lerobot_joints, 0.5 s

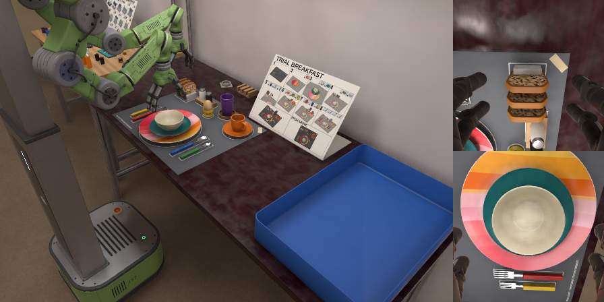R joints -11 -44 72 83 59 -146 -110, 370 -140 132, 0 0 -100, -100 0 0, 126, tips 18 -79 144, 18 79 144, -18 79 144, -18 -79 144. L joints -11 35 11 62 127 138 -47, 617 92 135, 0 0 -100, 100 -9 0, 92, tips 18 54 146, 18 -54 147, -18 -54 147, -18 54 147. Torso joints 771. Base. Camera -337 -1214 823, 56 57 -60, 71 -70 0
{"right_j1.pos": -11.3, "right_j2.pos": -43.5, "right_j3.pos": 72.4, "right_j4.pos": 83.1, "right_j5.pos": 58.9, "right_j6.pos": -146.2, "right_j7.pos": -109.9, "right_grip.pos": 100, "right_thumb_x.pos": 18.4, "right_thumb_y.pos": -79.0, "right_thumb_z.pos": 144.0, "right_index_x.pos": 18.4, "right_index_y.pos": 78.9, "right_index_z.pos": 143.7, "right_middle_x.pos": -18.4, "right_middle_y.pos": 78.9, "right_middle_z.pos": 143.7, "right_ring_x.pos": -18.4, "right_ring_y.pos": -78.9, "right_ring_z.pos": 143.6, "left_j1.pos": -11.2, "left_j2.pos": 35.4, "left_j3.pos": 10.8, "left_j4.pos": 61.9, "left_j5.pos": 127.4, "left_j6.pos": 138.1, "left_j7.pos": -46.6, "left_grip.pos": 73, "left_thumb_x.pos": 18.4, "left_thumb_y.pos": 54.4, "left_thumb_z.pos": 146.5, "left_index_x.pos": 18.4, "left_index_y.pos": -53.9, "left_index_z.pos": 146.5, "left_middle_x.pos": -18.4, "left_middle_y.pos": -53.9, "left_middle_z.pos": 146.5, "left_ring_x.pos": -18.4, "left_ring_y.pos": 54.0, "left_ring_z.pos": 146.5, "t1.pos": 771.0, "forward.pos": 0.0, "left.pos": 0.0, "turn_left.pos": 0.0}

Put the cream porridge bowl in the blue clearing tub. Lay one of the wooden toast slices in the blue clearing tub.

{"right_j1.pos": -11.3, "right_j2.pos": -37.2, "right_j3.pos": 56.2, "right_j4.pos": 85.3, "right_j5.pos": 47.8, "right_j6.pos": -131.1, "right_j7.pos": -121.0, "right_grip.pos": 100, "right_thumb_x.pos": 18.4, "right_thumb_y.pos": -79.1, "right_thumb_z.pos": 144.0, "right_index_x.pos": 18.4, "right_index_y.pos": 79.0, "right_index_z.pos": 143.6, "right_middle_x.pos": -18.4, "right_middle_y.pos": 79.0, "right_middle_z.pos": 143.6, "right_ring_x.pos": -18.4, "right_ring_y.pos": -79.0, "right_ring_z.pos": 143.6, "left_j1.pos": -11.3, "left_j2.pos": 36.8, "left_j3.pos": 3.0, "left_j4.pos": 58.5, "left_j5.pos": 138.3, "left_j6.pos": 121.2, "left_j7.pos": -35.5, "left_grip.pos": 73, "left_thumb_x.pos": 18.4, "left_thumb_y.pos": 54.6, "left_thumb_z.pos": 146.3, "left_index_x.pos": 18.4, "left_index_y.pos": -53.6, "left_index_z.pos": 147.0, "left_middle_x.pos": -18.4, "left_middle_y.pos": -53.6, "left_middle_z.pos": 147.0, "left_ring_x.pos": -18.4, "left_ring_y.pos": 53.6, "left_ring_z.pos": 146.9, "t1.pos": 771.1, "forward.pos": 0.0, "left.pos": 0.0, "turn_left.pos": 0.0}
